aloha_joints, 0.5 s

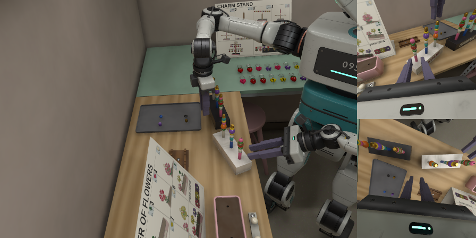R joints 128 83 -119 118 -82 96 72, 354 -394 159, -1 0 -100, 62 79 0, 23. L joints 81 17 -112 119 4 -40 -98, 376 -170 86, 37 -80 -48, -91 -42 0, 30. Torso joints 335. Base. Camera 1020 138 864, -53 -54 -66, -66 75 -9
[1.409, 0.298, -1.957, 2.079, 0.069, -0.694, -1.710, 0.23, 2.242, 1.454, -2.084, 2.068, -1.428, 1.675, 1.265, 0.18, 0.335, 0.000, 0.000, 0.000]

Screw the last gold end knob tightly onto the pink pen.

[1.408, 0.297, -1.957, 2.080, 0.068, -0.696, -1.709, 0.23, 2.183, 1.569, -2.075, 2.005, -1.524, 1.668, 0.650, 0.18, 0.335, 0.000, 0.000, 0.000]
